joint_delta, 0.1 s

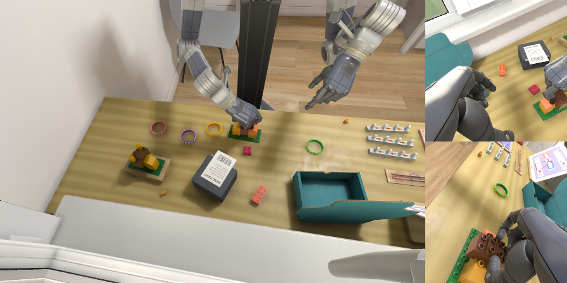R joints 29 19 -54 93 50 -81 -53, 399 -6 841, -2 7 -100, 14 99 6, 16, tips 15 25 106, 18 67 108, 6 45 63, -10 43 57, -22 42 51. L joints 67 20 -51 127 48 -100 12, 388 177 1003, -6 -40 -92, -99 17 0, 48, tips 15 -4 124, 15 -90 126, 6 -44 74, -10 -40 66, -21 -39 60. Torso joints 618. Base. Camera 869 -10 1521, -48 -14 -87, -16 98 -7

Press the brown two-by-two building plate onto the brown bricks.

R492504495487488502501485t504524489i504474485m500500500r500501499l500500500 L496504501498501501504499t501500500i500500500m500500499r500500500l501500499 T499 B500500500
